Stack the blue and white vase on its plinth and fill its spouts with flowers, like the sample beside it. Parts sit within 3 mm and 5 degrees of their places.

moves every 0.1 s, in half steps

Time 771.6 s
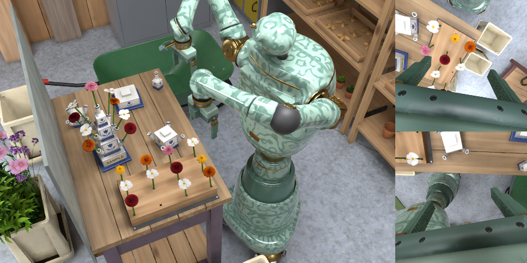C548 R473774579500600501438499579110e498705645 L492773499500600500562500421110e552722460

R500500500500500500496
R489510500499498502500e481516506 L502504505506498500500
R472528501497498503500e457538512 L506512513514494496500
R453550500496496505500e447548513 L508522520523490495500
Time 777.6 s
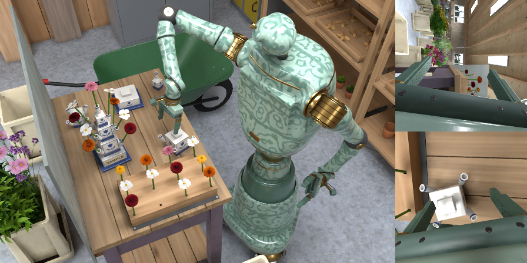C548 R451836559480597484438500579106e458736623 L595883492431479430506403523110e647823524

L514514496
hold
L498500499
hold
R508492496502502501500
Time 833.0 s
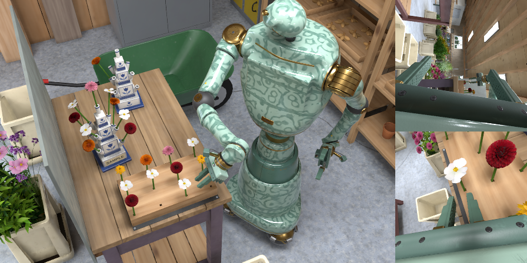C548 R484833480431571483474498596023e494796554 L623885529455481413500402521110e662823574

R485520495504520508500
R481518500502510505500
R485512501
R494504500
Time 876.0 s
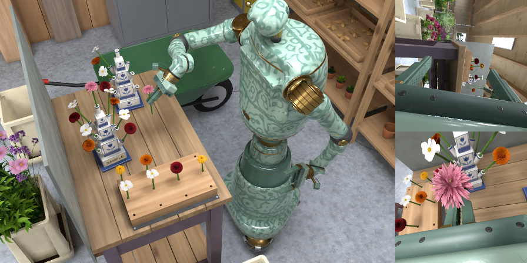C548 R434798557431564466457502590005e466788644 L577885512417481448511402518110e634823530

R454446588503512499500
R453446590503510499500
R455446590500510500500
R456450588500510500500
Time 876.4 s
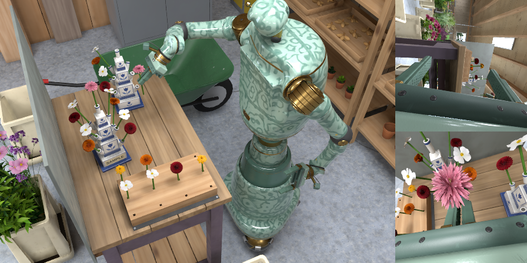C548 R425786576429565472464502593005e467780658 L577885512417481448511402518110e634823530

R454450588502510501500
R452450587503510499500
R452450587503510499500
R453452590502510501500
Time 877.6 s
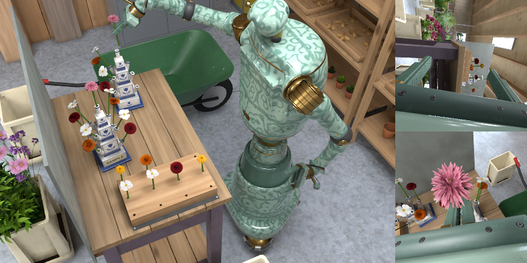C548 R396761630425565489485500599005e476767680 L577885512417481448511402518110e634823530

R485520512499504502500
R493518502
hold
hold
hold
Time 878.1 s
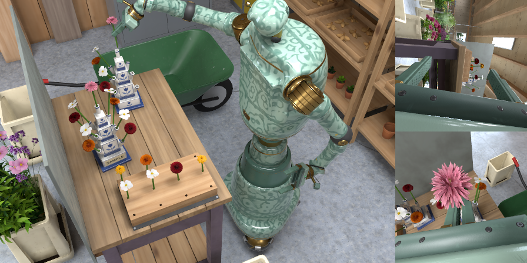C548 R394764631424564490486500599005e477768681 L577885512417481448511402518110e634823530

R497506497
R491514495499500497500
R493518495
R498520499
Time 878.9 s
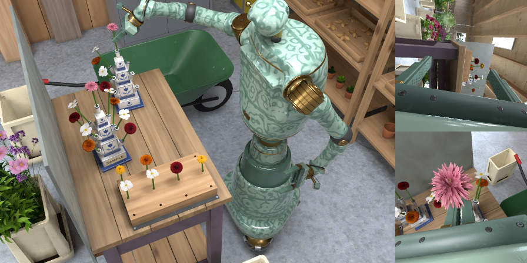C548 R393773631425565489486501599006e479772682 L577885512417481448511402518110e634823530

R500518500
hold
hold
R501498498500500500517
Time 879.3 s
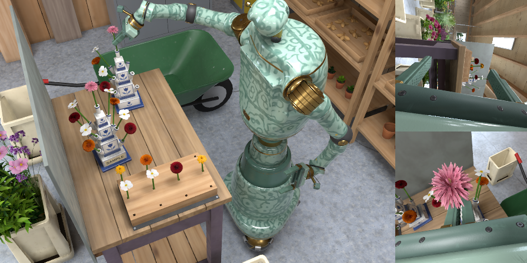C548 R393775631425565489486501599005e479772683 L577885512417481448511402518110e634823530

hold
hold
R502500501
R504496501
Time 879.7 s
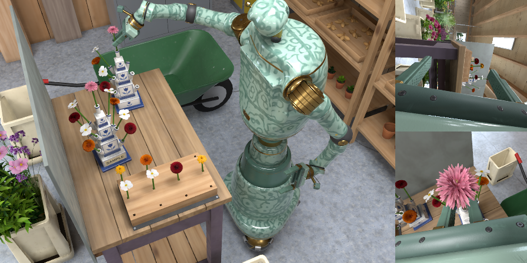C548 R393775631425565489486501599022e479772683 L577885512417481448511402518110e634823530

R520482503
R537468505
R543464505500496500500
R540470500500492500500
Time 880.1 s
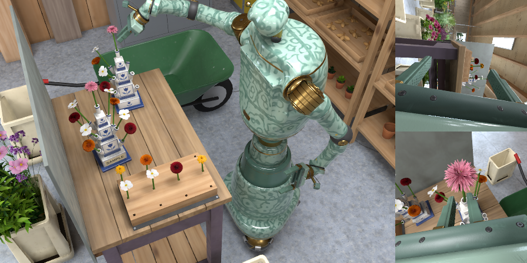C548 R400769631425565488485501599022e481770686 L577885512417481448511402518110e634823530

R536488481502482501500
R533506461502474501500
R539522438499466502500
R546532419499464504500
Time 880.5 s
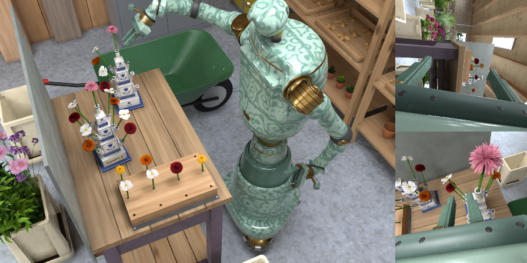C548 R408772622428564473465500594022e484770689 L577885512417481448511402518110e634823530

R552540408499462502500
R551542404499464502500
R549544403497464501500
R550546401497466501500
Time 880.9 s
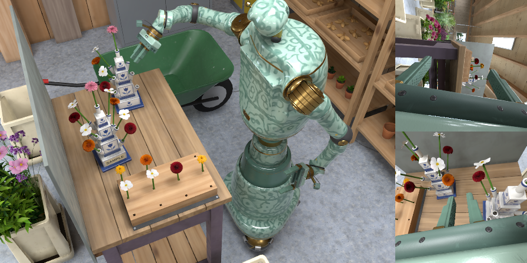C548 R419781601436563455442500582022e483774686 L577885512417481448511402518110e634823530

R549546403497466501500
R549546403499466502500
R549548405499468502500
R549546403497468501500
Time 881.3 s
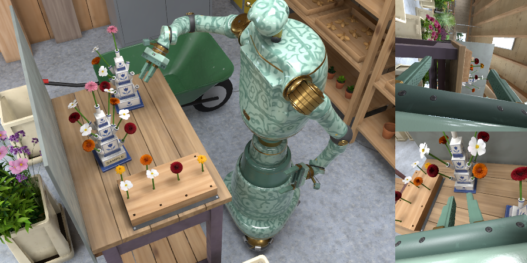C548 R429791581448562441425499566022e478783678 L577885512417481448511402518110e634823530

R547546404498468499500
R546546406498468499500
R546548406500468500500
R546548406501468498500
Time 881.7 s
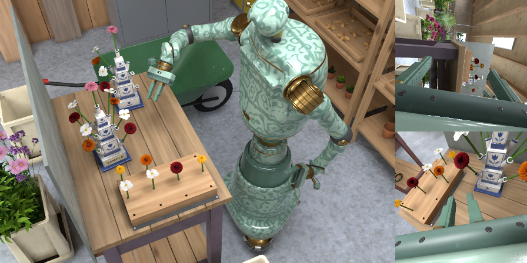C548 R437800563462562431413500549022e475791667 L577885512417481448511402518110e634823530

R548546407501468498500
R548548407501468498500
R545548408503470499500
R545550408503470499500
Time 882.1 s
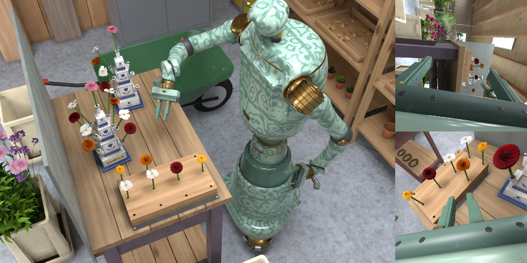C548 R447810543479563425404501527022e472798651 L577885512417481448511402518110e634823530

R544552407505468498500
R543554409505468498500
R540556412504470499500
R537560413504472499500
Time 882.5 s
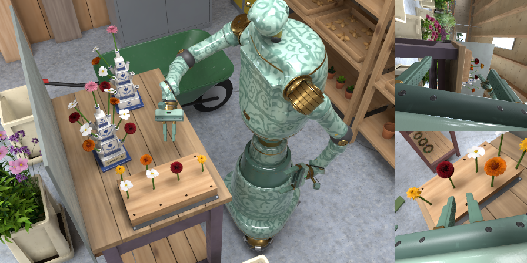C548 R457823521500566425400502502022e472802634 L577885512417481448511402518110e634823530

R532562416505472498500
R527560423505476498500
R519550441504484499500
R510538461502492501500
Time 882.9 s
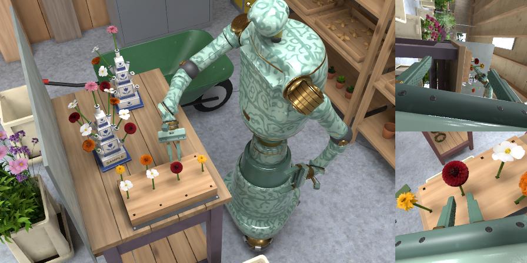C548 R462835507512569428401503486022e476804616 L577885511417481448511402518110e634823530

R502520482
hold
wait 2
R500500500
hold
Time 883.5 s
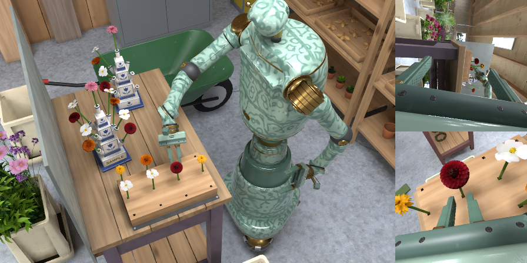C548 R462837505512569428401503486022e477805614 L577885512417481448511402518110e634823530

R500508494
R502520482502500501500
R506532470
R508538460
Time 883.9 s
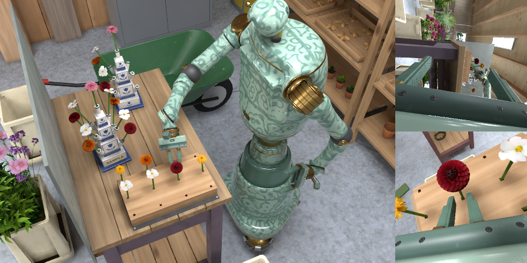C548 R463841502512569429401503486022e479805609 L577885512417481448511402518110e634823530

R506538464
R506528472
R503516484
R502506494
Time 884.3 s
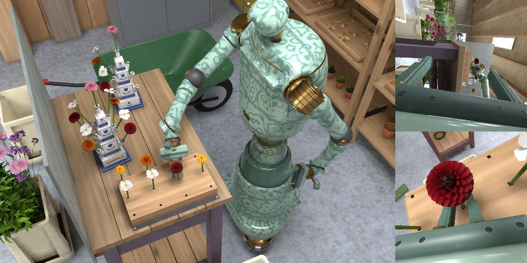C548 R464847495512569429401503486022e483806602 L577885512417481448511402518110e634823530

hold
hold
R500500500500502500487
hold
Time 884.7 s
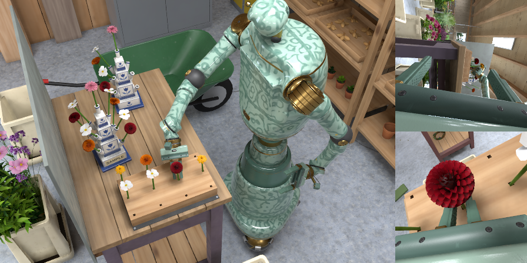C548 R464847495512569429401503486009e483806602 L577885512417481448511402518110e634823530

hold
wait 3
R500498500500500500503
R500498500500500500503
R500498500500500500495
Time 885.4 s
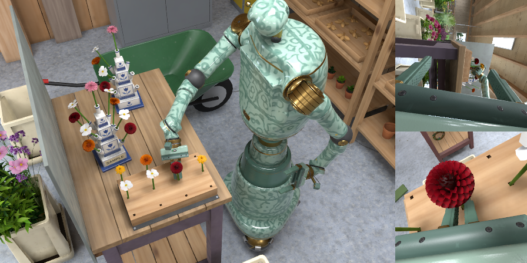C548 R464847495511569429401503487012e483806602 L577885512417481448511402518110e634823530

hold
hold
hold
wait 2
R500478500
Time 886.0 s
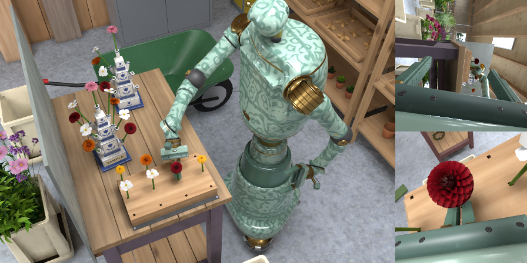C548 R464847495511569429401503487006e483806602 L577885512417481448511402518110e634823530

R499454497
R499434496
R499430497500502500497
R496450505495510496500
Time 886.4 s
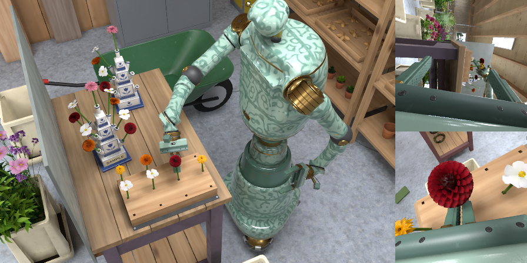C548 R464834495510569428401503489005e479802603 L577885512417481448511402518110e634823530

R490472516489520494500
R482484534487528493508
R474482550486532493500
R471482564486534493500
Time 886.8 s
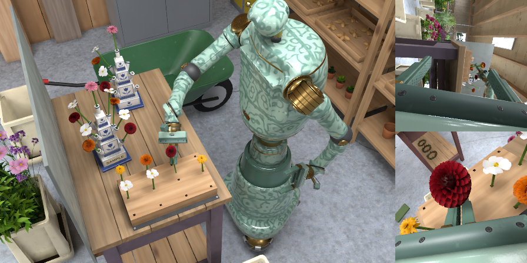C548 R460830503498561421401508509005e478806613 L577885512417481448511402518110e634823530

R469482574486536493500
R467482580486536493500e514538579
R464482585486536493500e521536579
R462482588488536492500e521528578
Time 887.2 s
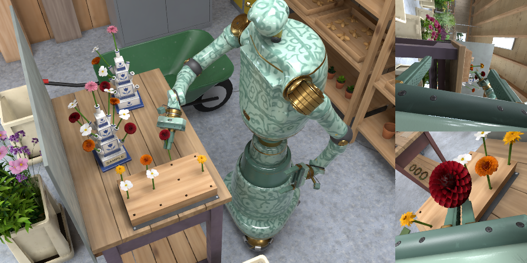C548 R454826518481554418406514531005e480813631 L577885512417481448511402518110e634823530

R463480593490536492500e524524576
R461482597492536493500
R461482599491536495500
R461482603492538493500
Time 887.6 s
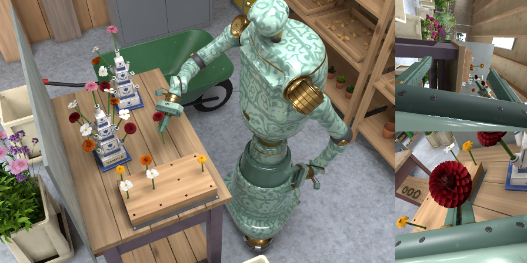C548 R445821541460549423420522555005e485817647 L577885512417481448511402518110e634823530

R462484606492538493500
R462484606494538492500
R460484607494538492500
R461484609496538492500
